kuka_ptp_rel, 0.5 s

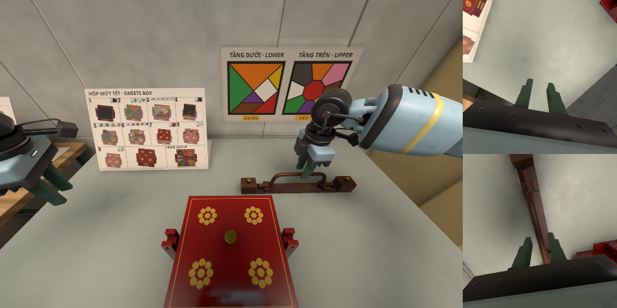R joints 129 42 -96 96 -85 88 -38, 546 -223 93, 0 0 -100, -100 -3 0, 32. L joints 146 75 -100 119 -78 99 -23, 417 377 163, 0 0 -100, -92 -38 0, 29. Torso joints 344. Base. Head 0 41. Camera 219 0 452, 75 0 -66, 0 -100 0

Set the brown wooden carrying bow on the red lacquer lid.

R: PTP_REL {A1 -1.54, A2 0.03, A3 -0.52, A4 0.14, A5 -1.31, A6 -1.43, A7 0.13}
